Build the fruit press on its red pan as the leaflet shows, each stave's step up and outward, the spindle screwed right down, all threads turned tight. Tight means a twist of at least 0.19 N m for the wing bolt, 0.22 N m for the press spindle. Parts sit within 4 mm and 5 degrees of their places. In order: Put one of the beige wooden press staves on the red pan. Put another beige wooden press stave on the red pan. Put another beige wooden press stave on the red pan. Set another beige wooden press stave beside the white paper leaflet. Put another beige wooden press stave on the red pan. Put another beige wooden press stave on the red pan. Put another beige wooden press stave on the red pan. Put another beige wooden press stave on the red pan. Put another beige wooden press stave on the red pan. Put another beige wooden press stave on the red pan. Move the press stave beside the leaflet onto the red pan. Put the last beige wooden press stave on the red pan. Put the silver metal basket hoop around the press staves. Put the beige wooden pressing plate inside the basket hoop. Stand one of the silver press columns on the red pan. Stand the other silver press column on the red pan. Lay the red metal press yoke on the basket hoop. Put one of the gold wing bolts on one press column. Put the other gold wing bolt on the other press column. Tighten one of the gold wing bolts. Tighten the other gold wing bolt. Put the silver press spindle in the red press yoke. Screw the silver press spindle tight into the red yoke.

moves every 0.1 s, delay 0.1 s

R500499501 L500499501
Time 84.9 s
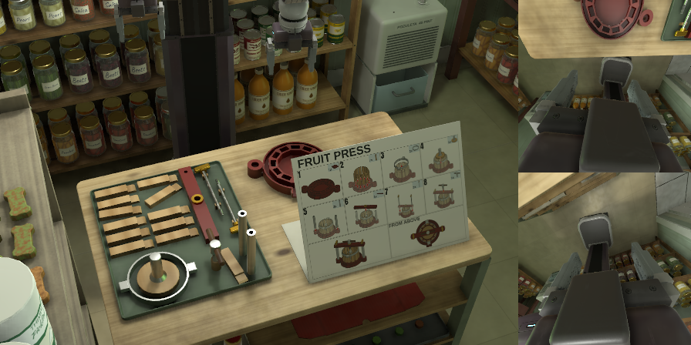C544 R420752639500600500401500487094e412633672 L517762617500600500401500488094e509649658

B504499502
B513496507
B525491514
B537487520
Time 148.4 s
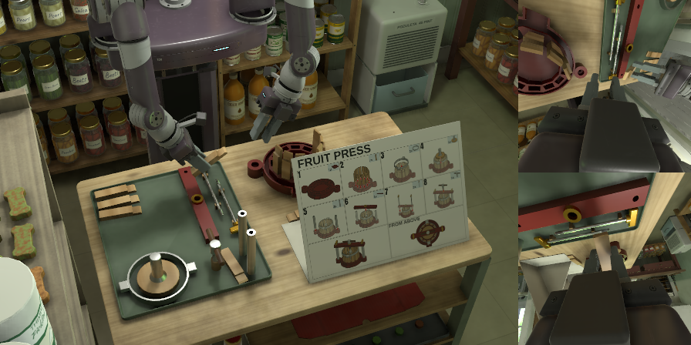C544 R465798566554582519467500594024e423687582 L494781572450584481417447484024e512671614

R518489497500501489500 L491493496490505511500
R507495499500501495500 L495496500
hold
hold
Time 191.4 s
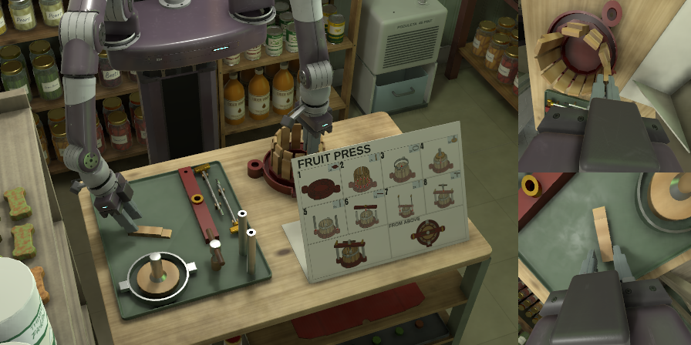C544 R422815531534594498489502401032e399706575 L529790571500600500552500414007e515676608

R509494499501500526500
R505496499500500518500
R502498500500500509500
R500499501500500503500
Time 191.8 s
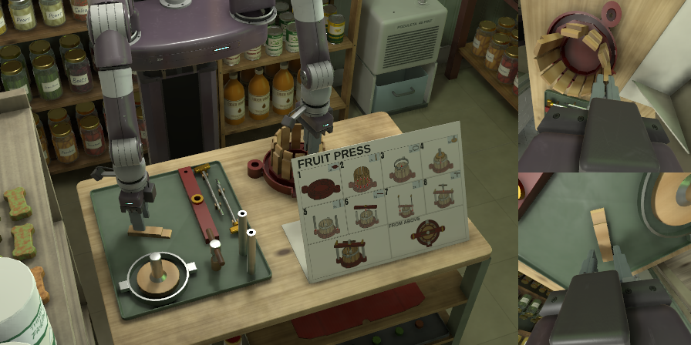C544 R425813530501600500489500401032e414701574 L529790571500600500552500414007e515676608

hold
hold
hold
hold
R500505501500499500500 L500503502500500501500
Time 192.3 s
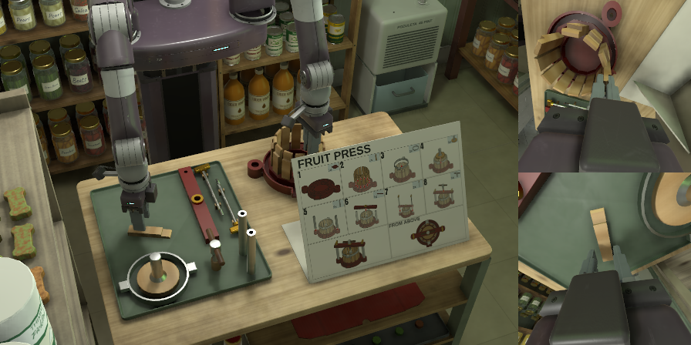C544 R425813530500600500489500401032e416701574 L529790571500600500552500414007e515676608

R500511501 L500508502
R500514500500499500500 L500511501
R500514500500499500500 L500512501499500500500
R499513500 L500513501
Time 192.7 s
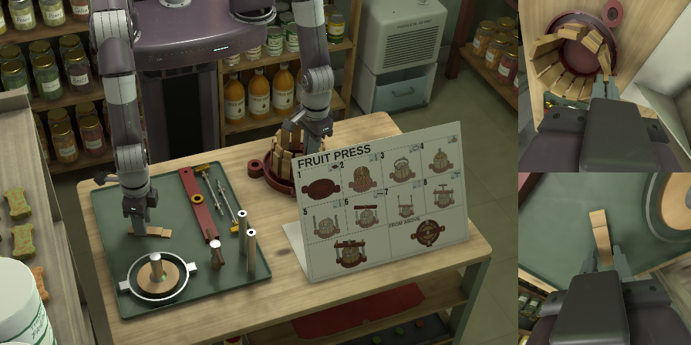C544 R425818530500600501490501401032e416704573 L529794571499600500552501414007e516678607

R499510501499499500500 L500512501
R500505502 L500507501
hold
hold
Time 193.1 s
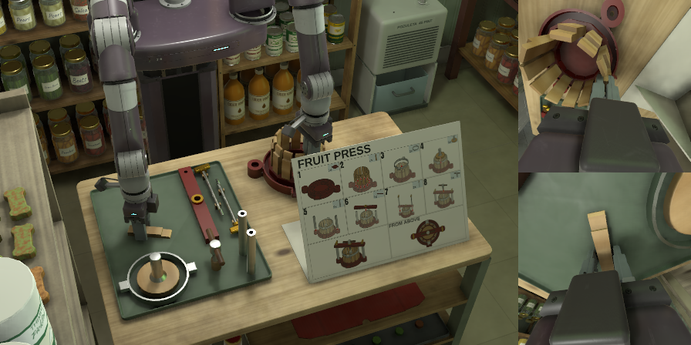C544 R425822530500600500491500400032e416708572 L529798571499600500552500414007e516681606

R500499500
hold
hold
R500499501500500500468 L499501502500500500513
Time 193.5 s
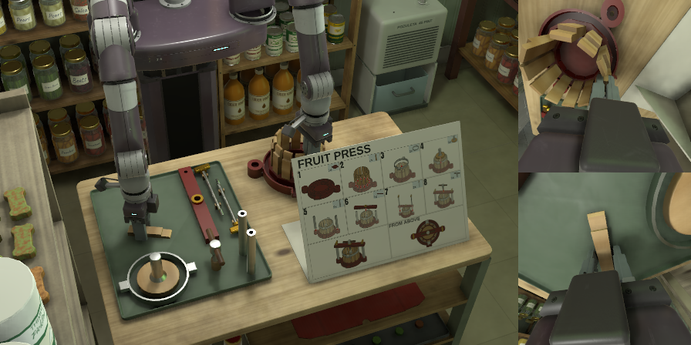C544 R425822530500600500491500400032e416708572 L529798571499600500552500414007e516681606

hold
hold
L500501501
R500498501 L500500501
R500493501 L500493501
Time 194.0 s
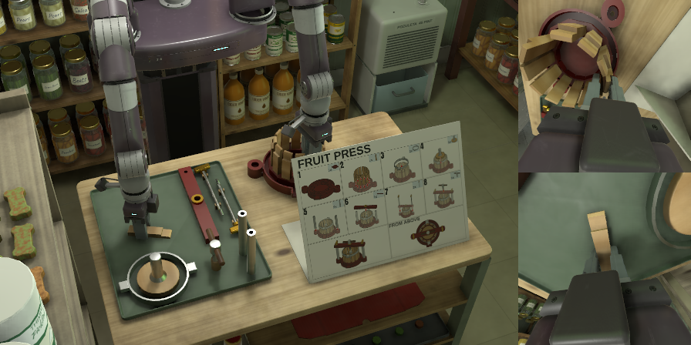C544 R425822530500600500491500400023e416708572 L529798571500600500552500414020e516681606

R500488502 L499485501500500501504
R504483504501499498500 L497478501499504502500
R510481509501498496500 L492476501498510504500
R520481516502495491500 L485481501495519507500
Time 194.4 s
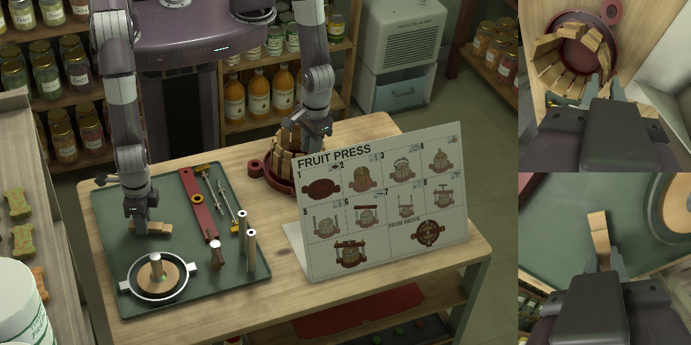C544 R426817531502600500492501400023e416704573 L528791571498600499548500412024e516678608

R530483522503492486500 L478488500492529510500
R540482528504490482500 L471490499488538513500
R546480532504489479500 L465490499484545515500
R548478534503489477500 L462489499480547515500
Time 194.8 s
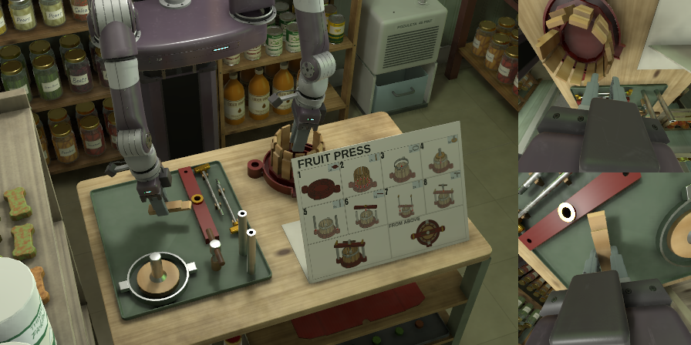C544 R440809541522597506504505400023e417697577 L518786571480598491504492400024e515673612

R548478535502489476500 L462488499476546514500
R548477534501489476500 L462487499472545512500
R546477533500489476500 L463487499470543511500
R540480529500491479500 L466488499469538509500
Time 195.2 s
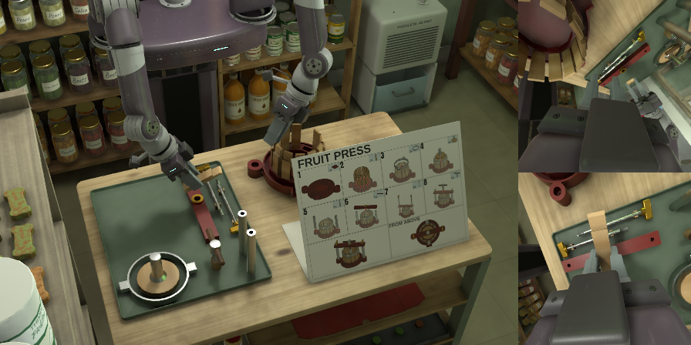C544 R461800555551585513522502402023e419694585 L502781570453586481447455428024e515673615

R533483524500493482500 L470489500471532508500
R523488517499495487500 L478492500477523506500
R515492511499497492500 L485494501485515504500
R507495506500499496500 L492497501492507502500
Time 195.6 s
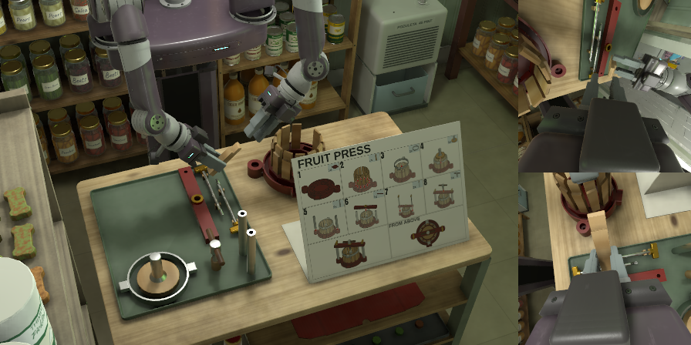C544 R473794563567572518530495405023e420694589 L491778570436572475432431476024e515675616

hold
hold
hold
hold
L495502500500501501500
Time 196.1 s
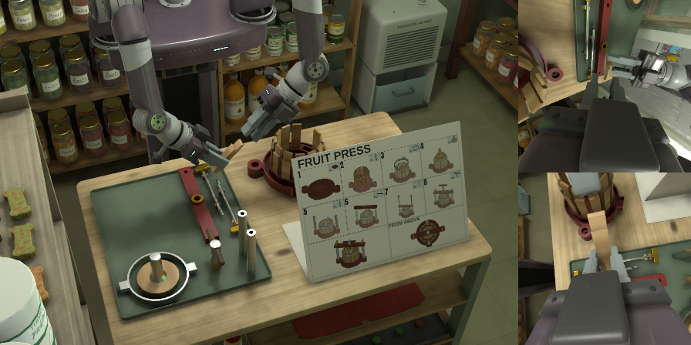C544 R474793564568571518531495405023e421694590 L489777570434570474432429481024e515676616

R500499501 L490506498
L487509496500501501500
L486510495500501501500
L487510497
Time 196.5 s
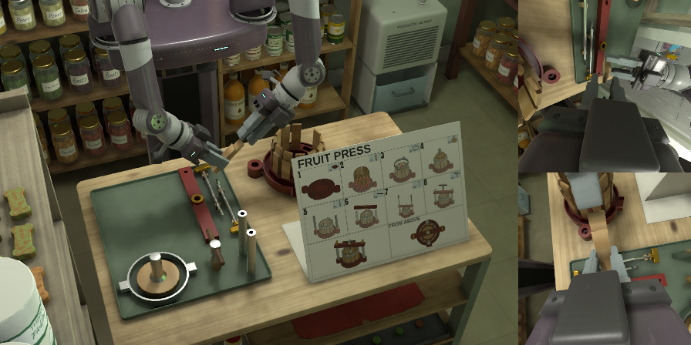C544 R475793564568571518531495405023e421694590 L486780569433570475433428482024e514678613

L491508498
L495504500500500500500
L498501501500500500476
hold
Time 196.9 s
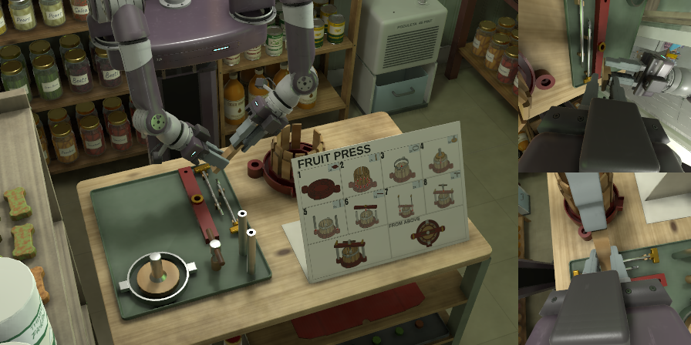C544 R474793564568571518531495405023e421694590 L482783567432569476433428482024e512681611

hold
hold
R500499501500500500511
hold
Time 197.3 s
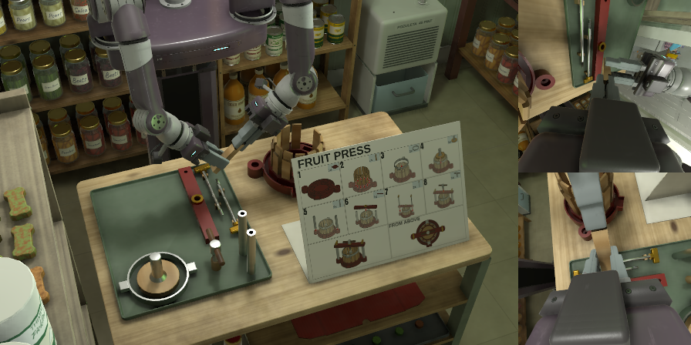C544 R475793564568571518531495405023e421694590 L482783567432569476433428482007e512681611

hold
hold
R498499501
R495495500
R489490499500501500500 L500498502
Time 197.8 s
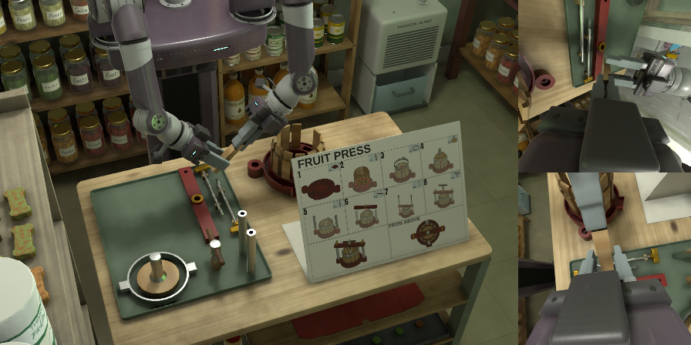C544 R474793564568571518531495405034e421694590 L482783567432569476433428482007e512681611

R478484500504505504500 L505494504498503498500
R467481504509512508500 L511489507494508494500
R455480509515522515500 L518483513488518487500
R446481515520531520500 L524479518482528480500
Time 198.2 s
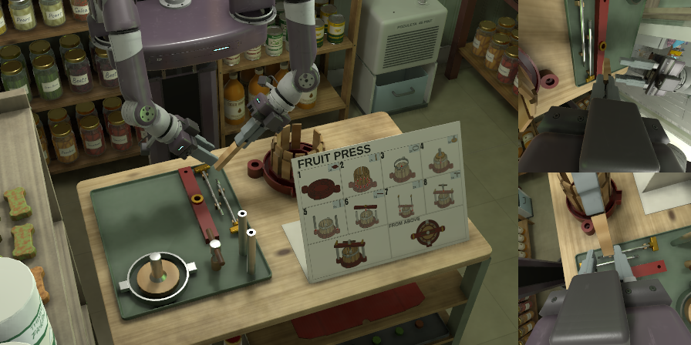C544 R466788564566574517522502403034e416687592 L485781569433571476429430489007e513679613

R443481517522536522500 L529478522479536476500
R442481517521538522500 L532479523479541475500
R441482516518539522500 L534482522481544475500
R441482516516541522500 L535485522483546475500
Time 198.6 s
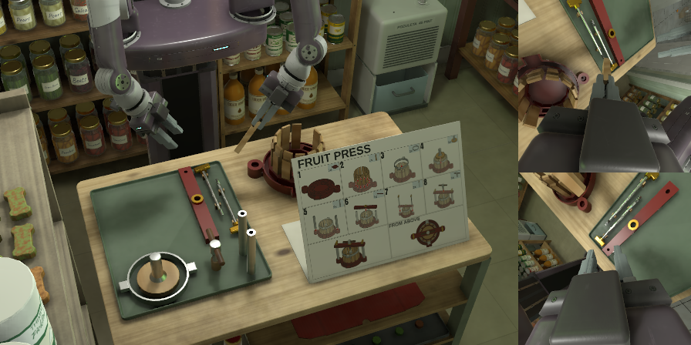C544 R442779570549586511468530410034e408671601 L496772577448584482420460544007e512667623

R441481517513542521500 L535487523486548476500
R441481517511543521500 L535490524489549477500
R441480517508544520500 L535492525492551478500
R442480516505544519500 L535494524495551479500
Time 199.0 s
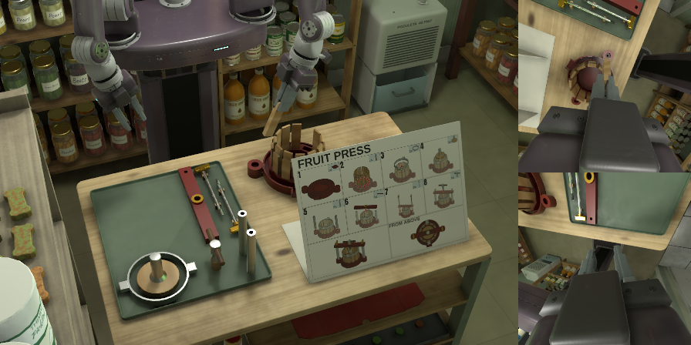C544 R417771577527596505416526453034e402658613 L511767586470595491462497592007e510660633

R448483514503539516500 L532497522498548481500
R456486512502533514500 L529500519500543484500
R468489509501524510500 L522502514501532489500
R480493506500516507500 L514502509502521493500
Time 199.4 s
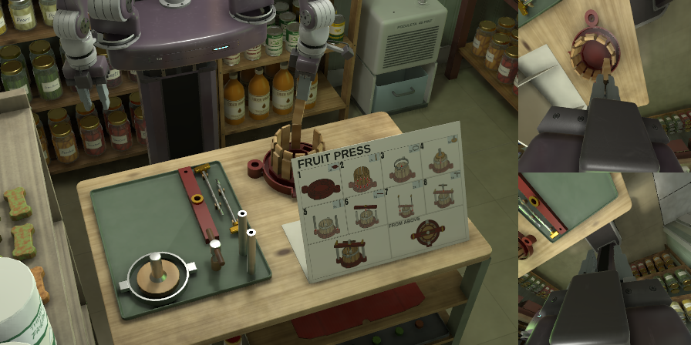C544 R395764583507600500401507508034e400651624 L525766595493600499531503595007e508658637

R490496503500508504500 L507500504501511496500
L502499502
hold
hold
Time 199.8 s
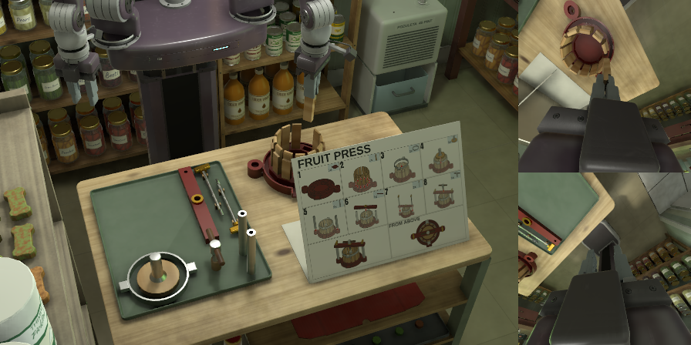C544 R390762584501600500403501523034e400650627 L529766597500600501549499587007e508658638

hold
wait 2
R500500500
hold
R500500501
